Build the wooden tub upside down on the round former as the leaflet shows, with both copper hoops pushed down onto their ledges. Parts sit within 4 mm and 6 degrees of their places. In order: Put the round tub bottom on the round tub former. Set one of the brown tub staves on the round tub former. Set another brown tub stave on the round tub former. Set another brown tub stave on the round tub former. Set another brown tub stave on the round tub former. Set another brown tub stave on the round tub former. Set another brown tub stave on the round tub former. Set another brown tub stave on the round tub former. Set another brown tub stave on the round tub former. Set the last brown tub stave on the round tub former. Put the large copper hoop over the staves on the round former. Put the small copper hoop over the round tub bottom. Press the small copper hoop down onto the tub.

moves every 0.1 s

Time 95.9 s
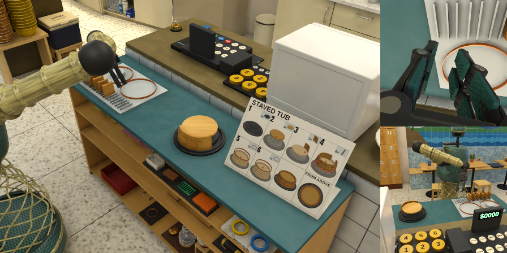C538 R416732628533594501462513592028e427641516

R455501544500476501500e495494540
R457505541501478500500
R466511533501483500500
R479518520500490501500
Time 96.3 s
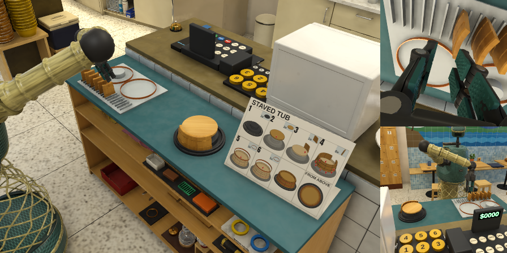C538 R399735645531594511435513575030e424639534

R490517510501496501500
hold
R499501501
hold
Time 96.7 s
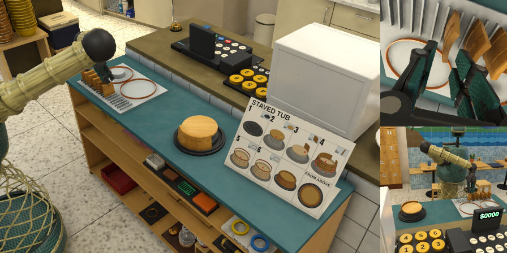C538 R396739647530594513432512573030e424640538

hold
hold
hold
R501500499
hold
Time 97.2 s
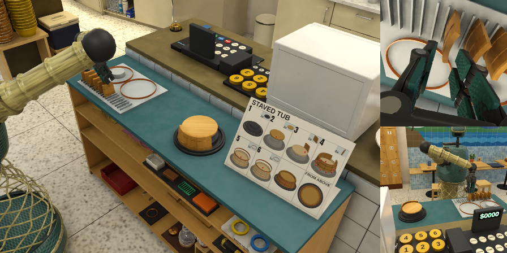C538 R396739647530595513432512573030e424641537

hold
hold
R501506501500499500495
R502512502499499500489
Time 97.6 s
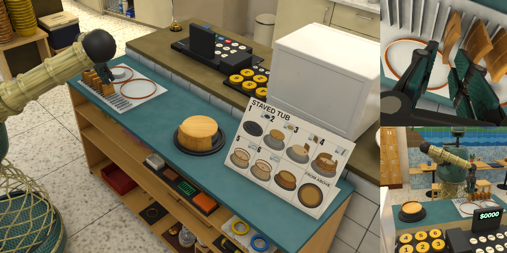C538 R397741647530595513432512572021e425641537

R502511501
R500506501500500500482
hold
hold
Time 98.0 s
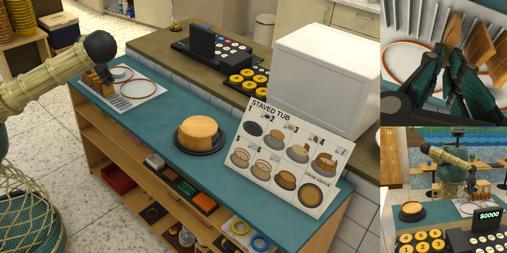C538 R397743648530595512432512572010e425642539

hold
R500498500
R501487499
R503473498500502500500
R511461490500508500500e497487480
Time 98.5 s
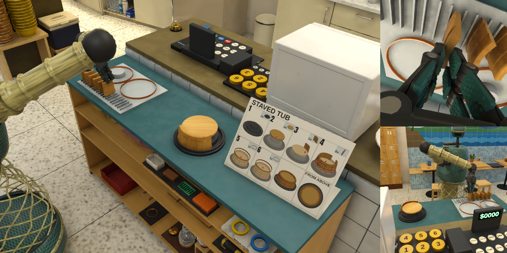C538 R398738647530595512433512573010e424640536

R522456481500516500500e498487471
R534463470500525500500
R542475463500533500500
R546487459499538500500
